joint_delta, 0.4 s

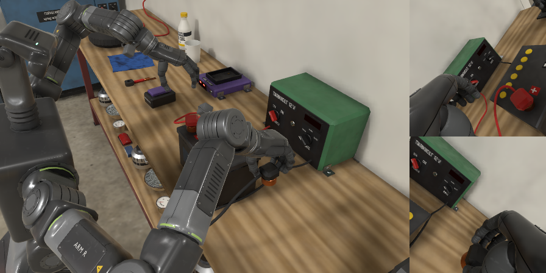R joints 137 73 -103 111 -98 71 -143, 495 -344 222, 20 1 -98, 98 4 20, 35, tips 15 18 125, 21 68 126, 4 68 126, -13 69 121, -28 62 109. L joints 138 36 -95 111 92 -65 52, 450 35 267, 18 -6 -98, -85 49 -18, 66, tips 15 -6 124, 21 -87 125, 4 -87 125, -12 -88 122, -28 -90 109. Torso joints 232. Camera 104 -766 732, 38 70 -60, 88 -47 0

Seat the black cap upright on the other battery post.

R544412488639446545747485t500516497i499492498m500493498r500499500l500500500 L503645507520549476364499t500500500i500500500m500500500r500500500l500501500
